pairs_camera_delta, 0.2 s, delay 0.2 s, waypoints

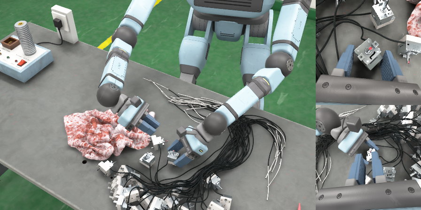R -17 73 1186, 80 60 6, -48 69 -54, 16. L 63 173 1260, -71 64 27, -30 -64 71, 53. Camera 1041, -4 -71 -70

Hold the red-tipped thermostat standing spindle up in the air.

R: position x=+0 y=+0 z=+0 rotation rx=+0.1 ry=-0.1 rz=+0.2 | L: position x=+2 y=-8 z=-3 rotation rx=+0.1 ry=+0.2 rz=+0.0 grip=-10
